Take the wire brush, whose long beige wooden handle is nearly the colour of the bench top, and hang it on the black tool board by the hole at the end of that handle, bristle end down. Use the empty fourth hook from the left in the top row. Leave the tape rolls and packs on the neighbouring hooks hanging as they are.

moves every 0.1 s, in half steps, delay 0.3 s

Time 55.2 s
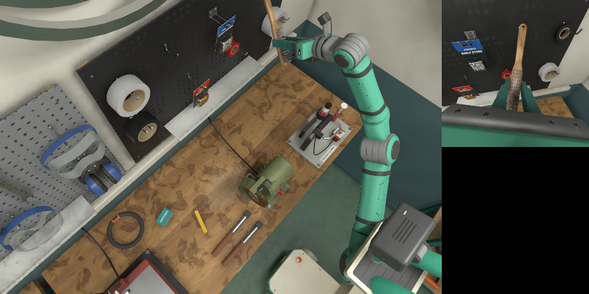C566 R558687434449556565584517552030e645720349

R497512504
R496514504
R495512503
R495510503
R497510504
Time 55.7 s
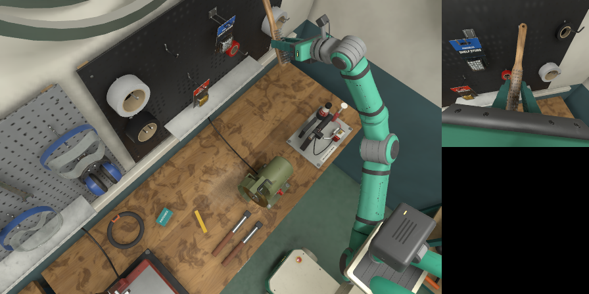C566 R557690435448556565584517552030e646722350

hold
hold
hold
R493510504503500505500
R487518509507500510500
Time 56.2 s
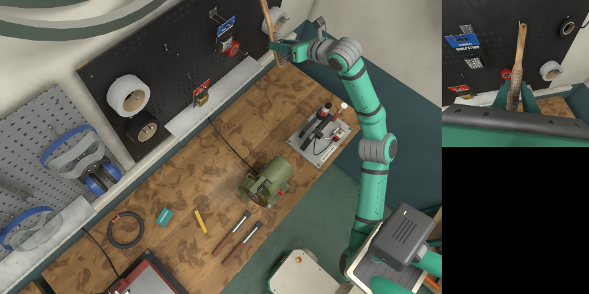C566 R556692436448556565584517552030e646723351

R483524515511502512500
R481520512513502516500
R480520514513502518500
R480520514513500518500e526548516
R479522520515500517500
